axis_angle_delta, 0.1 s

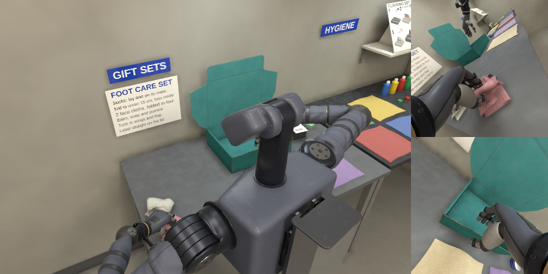R 484 -398 987, 0 0 -100, 98 -22 0, 46, tips 15 16 124, 21 78 126, 4 78 125, -13 78 122, -27 80 109. L 396 127 853, 10 -39 -91, -25 88 -41, 13, tips 16 -34 124, 21 -62 125, 4 -62 125, -13 -61 122, -27 -62 109. Base. Camera -282 430 1809, 66 -48 -58, -61 -79 -3

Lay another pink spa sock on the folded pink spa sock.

right position: 0.0 0.0 0.0; gripper: 4.6; thumb: 0.0 0.0 0.0; index: 0.0 0.0 0.0; middle: 0.0 0.0 0.0; ring: 0.0 0.0 0.0; little: 0.0 0.0 0.0
left position: 0.0 0.2 0.1; gripper: 2.7; thumb: -0.1 0.8 0.0; index: 0.0 -0.5 0.0; middle: 0.0 -0.4 0.0; ring: 0.0 -0.5 0.0; little: 0.0 -0.6 0.0
base: 0.0 0.0 0.0
